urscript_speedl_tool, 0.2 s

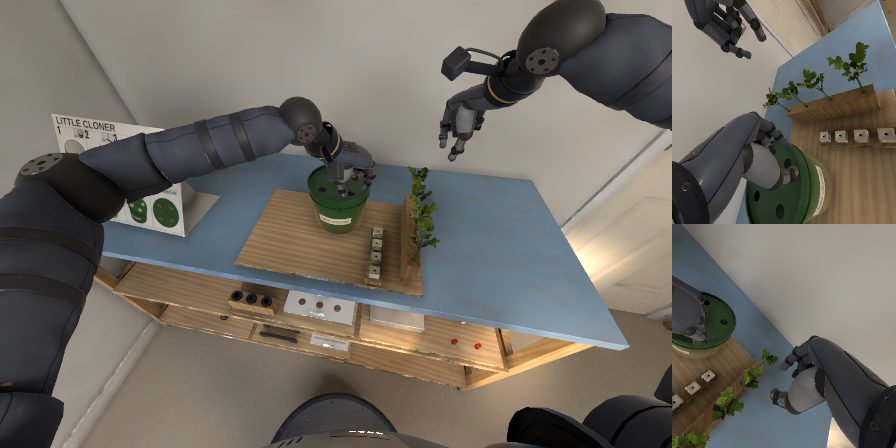R 229 253 438, 0 100 0, -7 0 100, 18, tips 15 23 124, 15 70 125, 6 44 74, -10 40 66, -22 39 60. L 44 359 438, 1 99 17, -92 7 -39, 22, tips 15 -21 124, 15 -73 125, 7 -43 74, -10 -40 65, -21 -38 58. Camera 559, 0 74 67, 100 0 0

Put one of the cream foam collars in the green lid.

speedl(in_tool([0.000, 0.000, 0.000, 0.00, 0.00, 0.00]), a=5) # right
rq_move(206) # right
set_thumb([0.000, 0.000, 0.000]) # right
set_index([0.000, 0.000, 0.000]) # right
set_middle([0.000, 0.000, 0.000]) # right
set_ring([0.000, 0.000, 0.000]) # right
set_little([0.000, 0.000, 0.000]) # right
speedl(in_tool([0.201, 0.011, 0.108, 0.12, -0.21, 0.65]), a=5) # left
rq_move(196) # left
set_thumb([0.000, 0.000, 0.000]) # left
set_index([0.000, 0.000, 0.000]) # left
set_middle([0.000, 0.000, 0.000]) # left
set_ring([0.000, 0.000, 0.000]) # left
set_little([-0.002, 0.000, 0.005]) # left
